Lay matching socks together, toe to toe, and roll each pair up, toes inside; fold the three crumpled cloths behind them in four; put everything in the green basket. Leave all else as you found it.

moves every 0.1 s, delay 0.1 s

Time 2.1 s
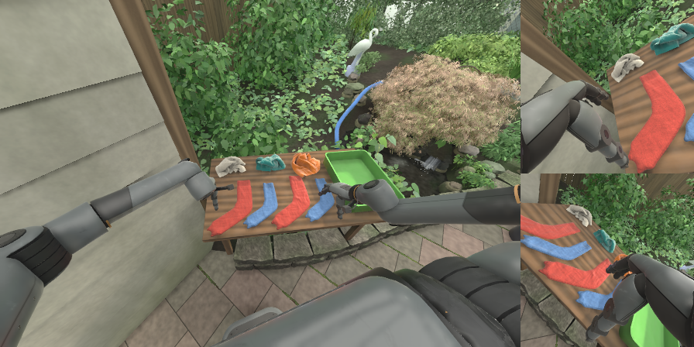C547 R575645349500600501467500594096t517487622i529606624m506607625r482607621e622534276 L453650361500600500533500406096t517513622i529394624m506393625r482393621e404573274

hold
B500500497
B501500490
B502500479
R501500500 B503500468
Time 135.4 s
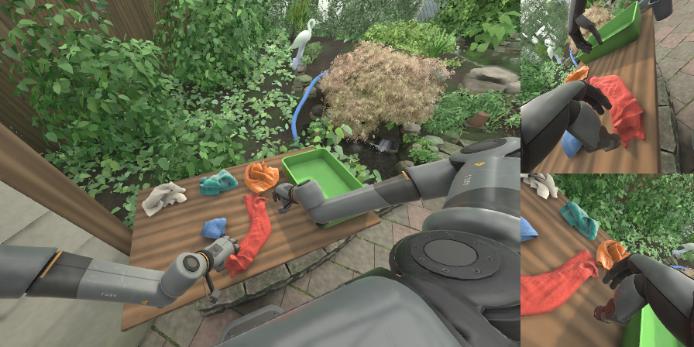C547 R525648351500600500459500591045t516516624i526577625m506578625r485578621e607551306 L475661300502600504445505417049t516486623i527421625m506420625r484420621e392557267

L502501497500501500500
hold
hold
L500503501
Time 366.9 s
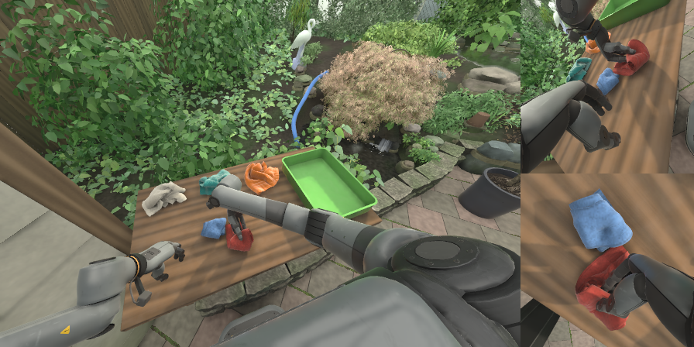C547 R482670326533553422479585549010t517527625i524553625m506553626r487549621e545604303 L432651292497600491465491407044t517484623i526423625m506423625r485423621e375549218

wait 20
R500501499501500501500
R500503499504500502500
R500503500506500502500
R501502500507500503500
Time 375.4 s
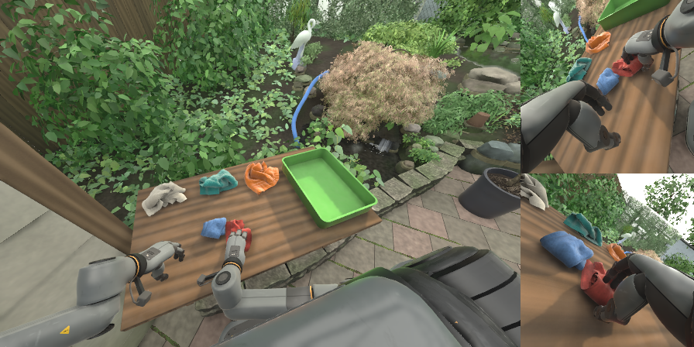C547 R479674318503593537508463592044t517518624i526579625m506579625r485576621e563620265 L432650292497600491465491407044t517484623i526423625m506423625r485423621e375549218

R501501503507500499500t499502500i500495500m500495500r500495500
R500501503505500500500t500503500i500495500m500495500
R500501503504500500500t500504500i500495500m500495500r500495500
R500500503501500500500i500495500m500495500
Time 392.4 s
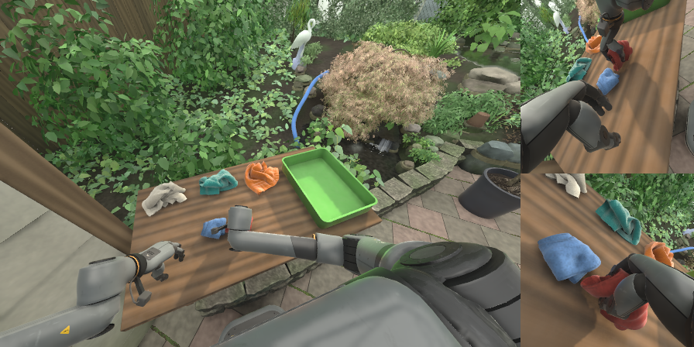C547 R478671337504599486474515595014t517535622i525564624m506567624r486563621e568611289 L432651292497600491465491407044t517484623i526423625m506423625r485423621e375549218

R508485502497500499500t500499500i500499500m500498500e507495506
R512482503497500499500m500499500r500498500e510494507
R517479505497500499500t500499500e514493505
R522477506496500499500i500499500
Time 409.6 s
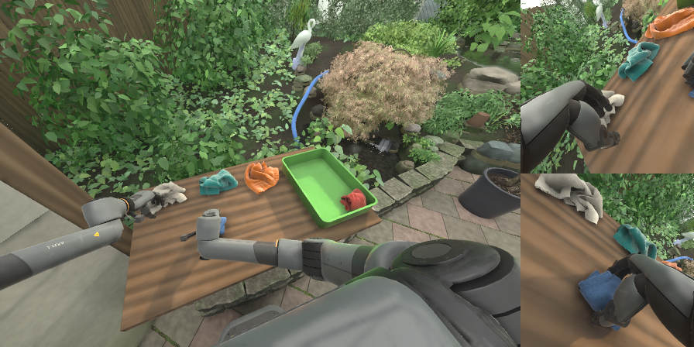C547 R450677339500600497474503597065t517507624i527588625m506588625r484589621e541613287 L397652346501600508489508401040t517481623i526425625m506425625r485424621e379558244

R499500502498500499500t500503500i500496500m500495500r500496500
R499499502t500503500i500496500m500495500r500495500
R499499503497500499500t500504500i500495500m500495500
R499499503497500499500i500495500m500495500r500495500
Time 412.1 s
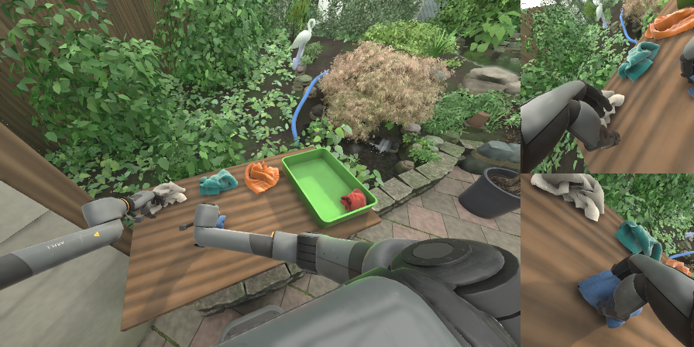C547 R450674342503599487474514596025t516526624i525568624m506568625r486568621e538611290 L397652346501600508489508401040t517481623i526425625m506425625r485424621e379558244

R502489500498500499500
R502487500e504497507
R502487500498500499500e505496510
R504486501498500499500e506497509
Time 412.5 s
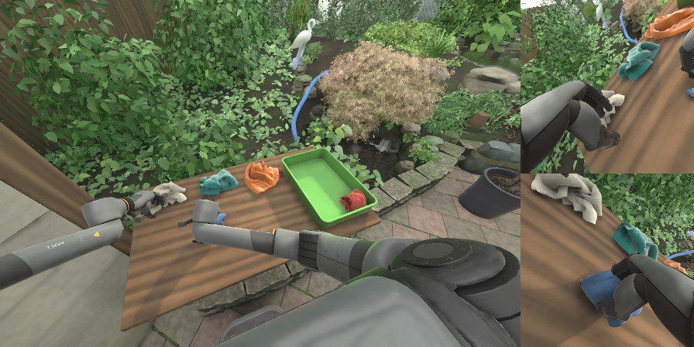C547 R451670342504599485474516595025t516526624i525568624m506568625r486568621e539610291 L397652346501600508489508401040t517481623i526425625m506425625r485424621e380558244

R509485501497500499500e508499505
R514481503497500499500e512499503
R520479504497500499500e517500504
R526478505496499499500e521500504
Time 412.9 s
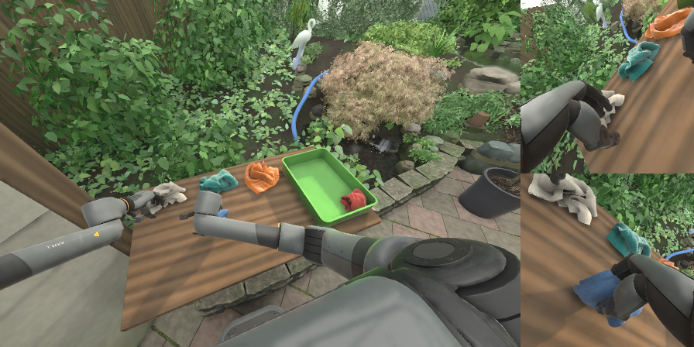C547 R455662343505598481475520595025t516526624i525568624m506568625r486568621e543609294 L397652346501600508489508401040t517481623i526425625m506425625r485424621e380558244

R531477507496500499500
R532478507497500499500
R533482507498500499500
R535485507498500499500
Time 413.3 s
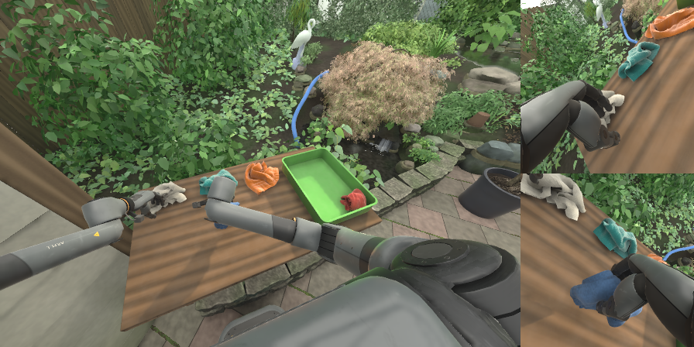C547 R469653345506597476474525594025t516526624i525568624m506568625r486568621e553609295 L397652346501600508489508401040t517481623i526425625m506425625r485424621e379558244

R537487508
R541488508
R545489509499500500500
R548490510499499500500e537493495
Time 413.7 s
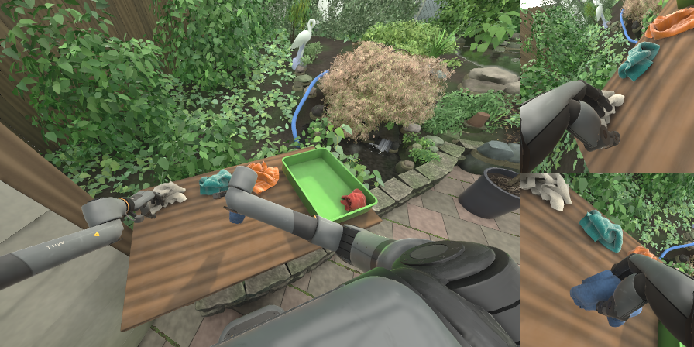C547 R486647349507597475475526593025t516526624i525568624m506568625r486568621e565609293 L397652346502600508489508401040t517481623i526425625m506425625r485424621e380558244

R551490510
R552492510
R552493510499500499500
R550495510499499499500
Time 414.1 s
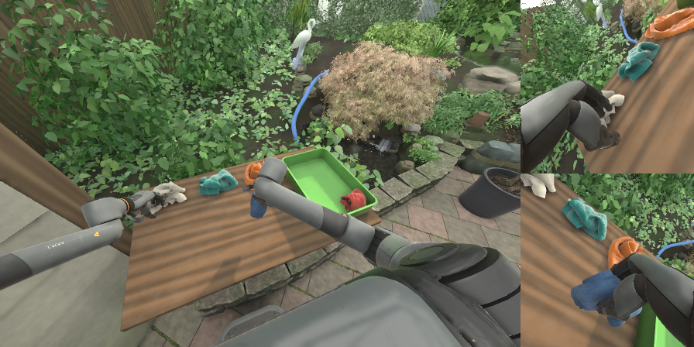C547 R508643353507596474474526593025t516526624i525568624m506568625r486568621e581606289 L397652346502600508489508401040t517481623i526425625m506425625r485424621e379558244

R547496510
R546498510
R544500509499499500500
R532500506
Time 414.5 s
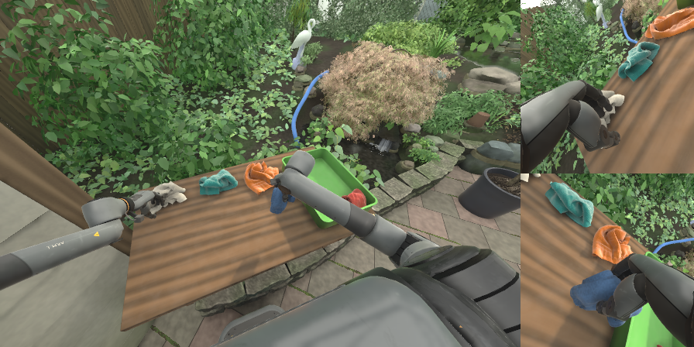C547 R529642357507596474473527592025t516526624i525568624m506568625r486568621e594601284 L397652346502600508489508401040t517481623i526425625m506425625r485424621e379558244

R514500503
hold
hold
hold
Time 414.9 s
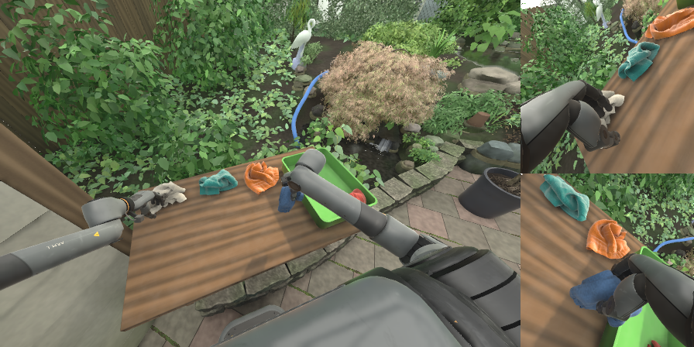C547 R535642358508596473472528592025t516526624i525568624m506568625r486568621e598599281 L397652346501600508489508401040t517481623i526425625m506425625r485424621e379558244

hold
R520500504
R539501508499499499500
R545502509
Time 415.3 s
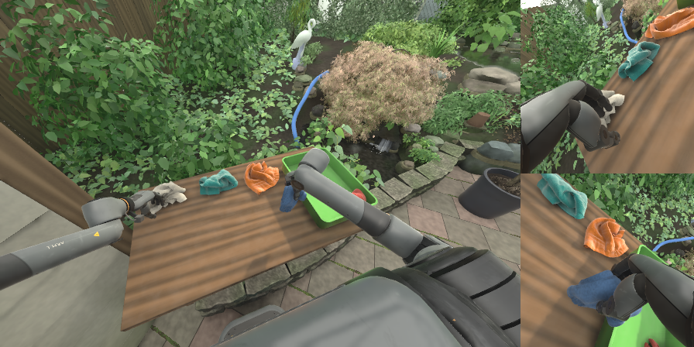C547 R541642359508596473472528592025t516526624i525568624m506568625r486568621e600598281 L397652346502600508489508401040t517481623i526425625m506425625r485424621e380558244

R544501509499498500500
R542502509499498500500
R540502509
R536502507499499499500
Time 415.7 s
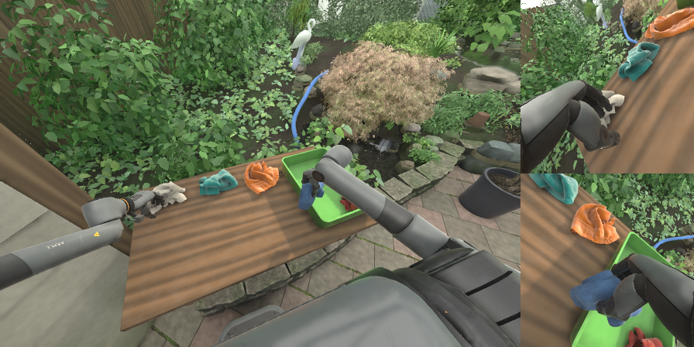C547 R559643363509595472470530591025t516526624i525568624m506568625r486568621e606593277 L397652346501600508489508401040t517481623i526425625m506425625r485424621e379558244

R533502506
R528503504
R524504503500499500500
R519505502
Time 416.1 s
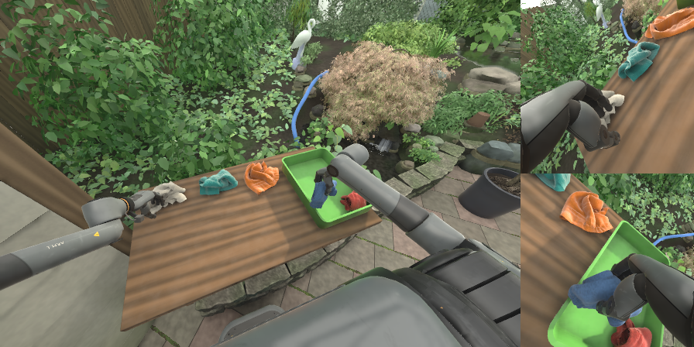C547 R573644365510595471469531590025t516526624i525568624m506568625r486568621e610590275 L397652346501600508489508401040t517481623i526425625m506425625r485424621e379558244

R516507501
R514511500
R513514500
R511516499
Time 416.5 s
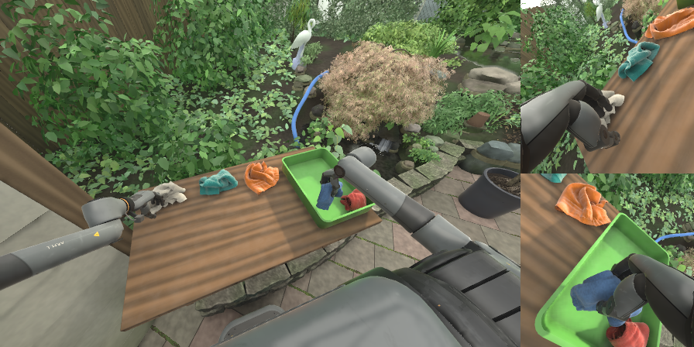C547 R580648366510595471469531590025t516526624i525568624m506568625r486568621e611589273 L397652346501600508489508401040t517481623i526425625m506425625r485424621e379558244

R510517499
R508517498
R506516497
R503515497
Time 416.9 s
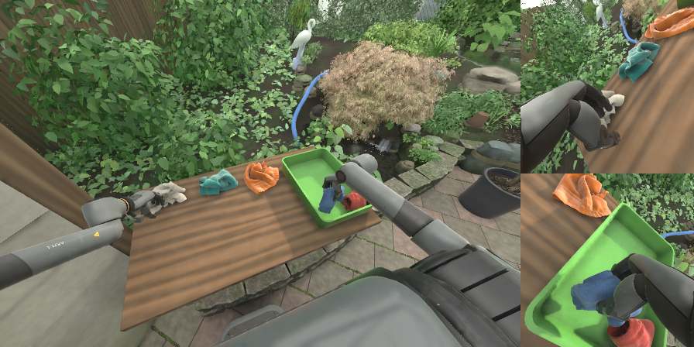C547 R584655365510595471468531590025t516526624i525568624m506568625r486568621e610591272 L397652346501600508489508401040t517481623i526425625m506425625r485424621e379558244

R502515497
R502515497499500500500
R502515497
R501514497499500499500
